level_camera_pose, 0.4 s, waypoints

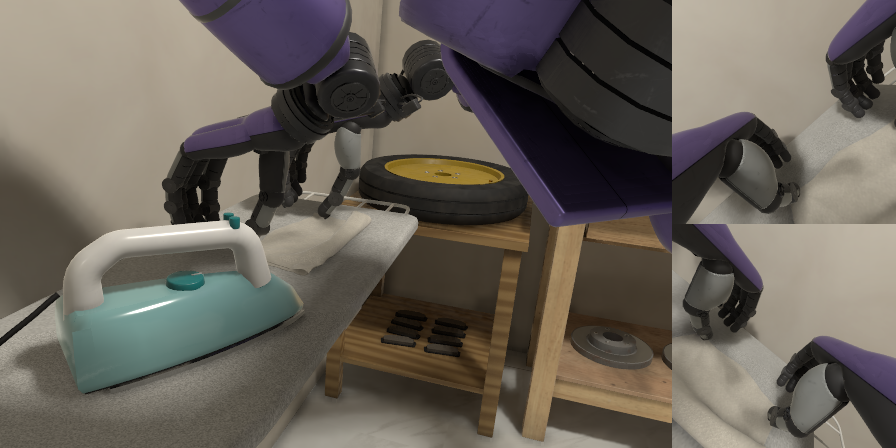R -41 301 1086, -20 98 5, -95 -21 24, 48, tips 26 45 217, 36 119 219, 7 119 219, -22 120 213, -48 124 191. L -162 301 887, -19 98 9, 86 21 -45, 48, tips 26 -45 218, 37 -119 219, 7 -119 219, -22 -120 213, -48 -123 192. Camera 1215, 2 30 95, 100 -5 0
R490575521480598505405479524048t500500500i500500500m500500500r500500500l500500500 L459575472481598509586521455048t500500500i500500500m500500500r500500500l500500500

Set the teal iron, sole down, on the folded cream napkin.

R490565521480598505405479524053t500497500i500503500m500503500r500503500l500503500 L460563471482598510587521455052t500503500i500497500m500497500r500497500l500497500
